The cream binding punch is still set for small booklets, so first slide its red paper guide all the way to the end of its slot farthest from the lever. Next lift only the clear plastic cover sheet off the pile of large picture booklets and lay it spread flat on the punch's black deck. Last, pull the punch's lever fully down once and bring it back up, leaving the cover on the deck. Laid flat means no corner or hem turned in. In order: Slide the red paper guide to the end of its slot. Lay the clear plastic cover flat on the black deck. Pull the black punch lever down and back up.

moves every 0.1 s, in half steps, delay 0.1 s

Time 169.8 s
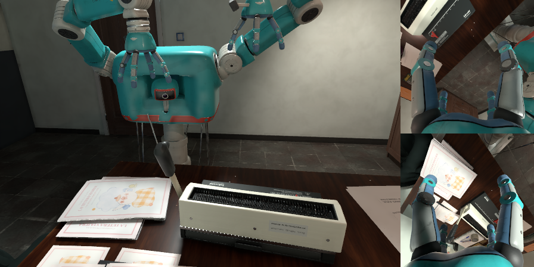C521 R459533439500600501599500484126t500427623i572500623m500572623r428500623e398490476 L541512449500600501401500517126t500573623i573500623m500427623r427500623e589483496

R501498502 L501498502
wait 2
Re497494499 Le503494501
Re497490497 Le505488502
Re494486496 L499500503e505484502
R500502500e494486496 Le507484501
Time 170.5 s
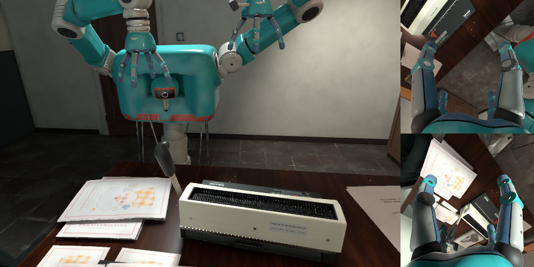C521 R459532439500600501599500484126t500427623i572500623m500572623r428500623e397489476 L541512449500600501401500517126t500573623i573500623m500427623r427500623e589482497

Re494484496 Le507482501
Re494482496 Le508478503
Re493480494 Le508474503
Re493478494 Le508474503
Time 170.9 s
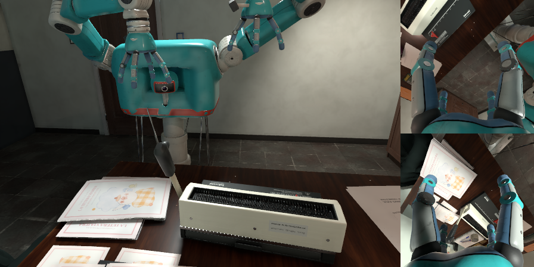C521 R459533439500600501599500484126t500427623i572500623m500572623r428500623e396486475 L540512449500600501401500516126t500573623i573500623m500427623r427500623e591478497

Re495478493 Le508474503
Re495478493 Le508472503
Re495478493 L501498502e507470501
Re495478493 Le507470501
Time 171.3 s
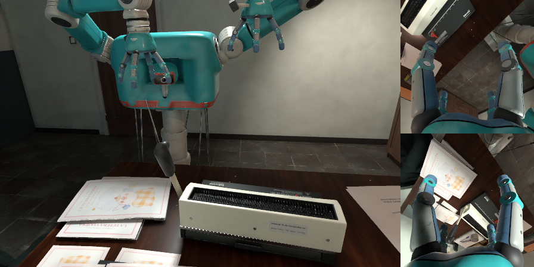C521 R459533439500600501599500484126t500427623i572500623m500572623r428500623e395481474 L540512449500600501401500516126t500573623i573500623m500427623r427500623e592472497

Re498478494 L502498504e507470501
Re498478494 Le506470500
Re498478494 Le506470500
Re498478494 Le504468498
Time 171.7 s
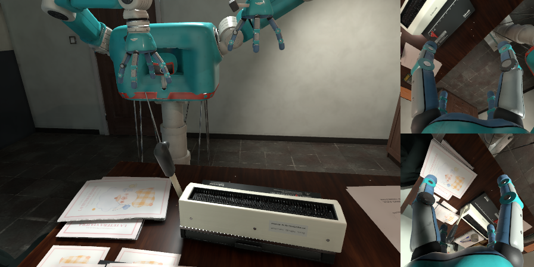C521 R459533439500600501599500484126t500427623i572500623m500572623r428500623e395476472 L541512449500600501401500516126t500573623i573500623m500427623r427500623e594465497

Re498480494 Le504468498
R498496501e498478494 L499496503e504468498
Re500480494 Le503468497
Re500480496 Le503468497
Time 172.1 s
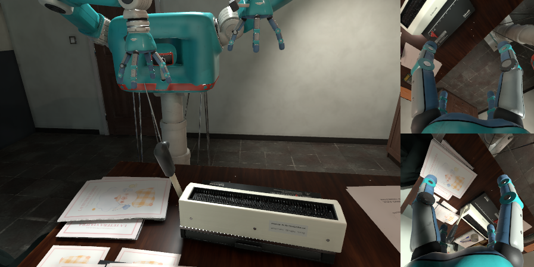C521 R459533439500600501599500484126t500427623i572500623m500572623r428500623e394471471 L541512449501600501401500516126t500573623i573500623m500427623r427500623e594458497

Re500484496 Le501474497
Re501490497 L501496502e502482499
R501496502e501492497 Le502488499
Re501494497
